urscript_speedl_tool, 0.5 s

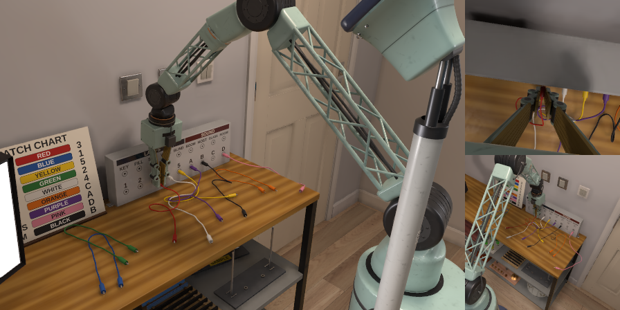R -238 781 1422, -8 99 9, 70 0 71, 12. Camera 849, 2 43 90, 100 -4 0

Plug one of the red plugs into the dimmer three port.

speedl(in_tool([0.022, -0.001, 0.003, 0.00, 0.00, 0.00]), a=5)
rq_move(254)
